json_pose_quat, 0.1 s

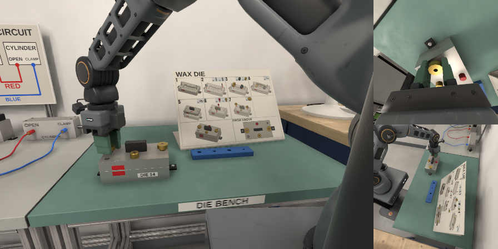R 357 432 79, 0 0 -100, 96 -29 0, 27. Base. Camera -90 234 276, 95 -2 -30, -2 -100 -1
{"arm": {"position": [0.357, 0.432, 0.079], "rotation": [0.001, 0.804, 0.594, -0.001], "gripper": 0.027}, "base": [0.000, 0.000, 0.000]}

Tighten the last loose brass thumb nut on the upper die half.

{"arm": {"rotation": [0.001, 0.834, 0.552, -0.001], "gripper": 0.042}}
